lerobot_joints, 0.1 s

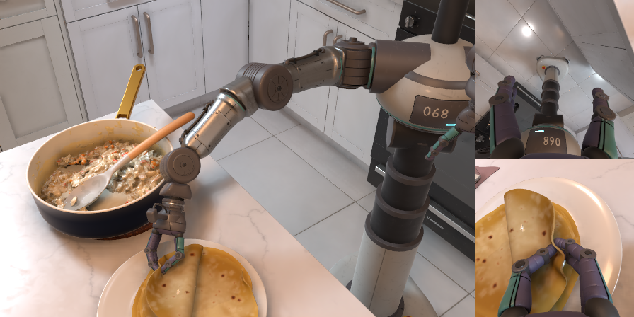R joints 110 43 6 40 26 -31 36, 505 -464 43, 76 -2 -65, -12 -99 -12, 0, tips 0 -3 94, 8 4 96, -8 5 96. L joints 128 5 80 71 128 97 -26, 326 -5 198, 0 0 -100, 0 -100 0, 83, tips 0 50 96, 8 -49 97, -8 -49 97. Torso joints 309. Camera 1002 -244 719, -76 -14 -64, -18 98 0
{"right_j1.pos": 110.1, "right_j2.pos": 42.6, "right_j3.pos": 6.0, "right_j4.pos": 39.6, "right_j5.pos": 26.1, "right_j6.pos": -30.5, "right_j7.pos": 35.9, "right_grip.pos": 0, "right_thumb_x.pos": 0.0, "right_thumb_y.pos": -3.0, "right_thumb_z.pos": 93.7, "right_index_x.pos": 7.6, "right_index_y.pos": 4.3, "right_index_z.pos": 95.7, "right_middle_x.pos": -7.6, "right_middle_y.pos": 5.4, "right_middle_z.pos": 95.7, "left_j1.pos": 128.3, "left_j2.pos": 5.4, "left_j3.pos": 79.5, "left_j4.pos": 70.5, "left_j5.pos": 127.9, "left_j6.pos": 97.2, "left_j7.pos": -26.0, "left_grip.pos": 100, "left_thumb_x.pos": 0.0, "left_thumb_y.pos": 50.0, "left_thumb_z.pos": 96.0, "left_index_x.pos": 7.6, "left_index_y.pos": -49.3, "left_index_z.pos": 96.7, "left_middle_x.pos": -7.6, "left_middle_y.pos": -49.3, "left_middle_z.pos": 96.7, "t1.pos": 309.2}

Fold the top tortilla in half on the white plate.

{"right_j1.pos": 108.9, "right_j2.pos": 42.5, "right_j3.pos": 6.6, "right_j4.pos": 39.1, "right_j5.pos": 26.3, "right_j6.pos": -29.1, "right_j7.pos": 35.1, "right_grip.pos": 0, "right_thumb_x.pos": 0.0, "right_thumb_y.pos": 5.0, "right_thumb_z.pos": 89.4, "right_index_x.pos": 7.6, "right_index_y.pos": -3.6, "right_index_z.pos": 92.0, "right_middle_x.pos": -7.6, "right_middle_y.pos": -1.3, "right_middle_z.pos": 92.2, "left_j1.pos": 128.3, "left_j2.pos": 5.5, "left_j3.pos": 79.5, "left_j4.pos": 70.5, "left_j5.pos": 128.0, "left_j6.pos": 97.2, "left_j7.pos": -26.0, "left_grip.pos": 100, "left_thumb_x.pos": 0.0, "left_thumb_y.pos": 50.0, "left_thumb_z.pos": 96.0, "left_index_x.pos": 7.6, "left_index_y.pos": -49.3, "left_index_z.pos": 96.7, "left_middle_x.pos": -7.6, "left_middle_y.pos": -49.3, "left_middle_z.pos": 96.7, "t1.pos": 309.2}
